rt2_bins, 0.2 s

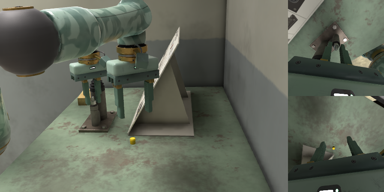R 362 -425 146, -1 0 -100, -99 13 1, 62. L 383 -156 98, 0 0 -100, -100 10 0, 23. Base. Camera -6 -985 400, 55 78 -31, 81 -59 -5

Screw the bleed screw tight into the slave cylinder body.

0 128 128 128 128 128 128 110 128 128 128 128 128 161 201 128 128 128
